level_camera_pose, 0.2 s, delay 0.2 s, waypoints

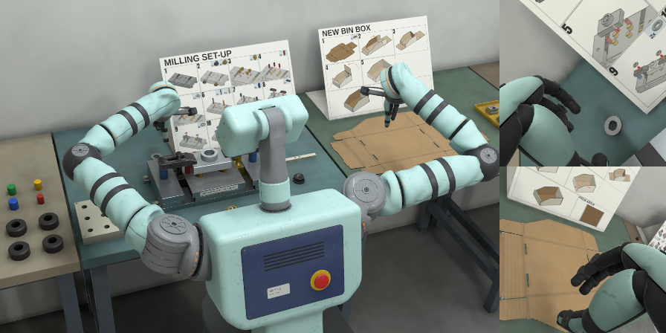R 428 932 1483, 0 100 0, 40 0 92, 28, tips 13 19 105, 20 59 105, 6 60 105. L -209 1019 1494, 1 100 -1, 36 -1 -93, 34, tips 13 -7 94, 13 -71 95, 6 -37 62. Base. Camera 1135, 2 60 80, 100 -4 0
R607733621500600500540500592028t500500500i500500500m500500500 L448755624501600499536499407034t500500500i500500500m500500500 B500500500

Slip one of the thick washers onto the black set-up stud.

R607733621501600501540499592028 L443761633501600501536501407028t500493498i500505500m500500498
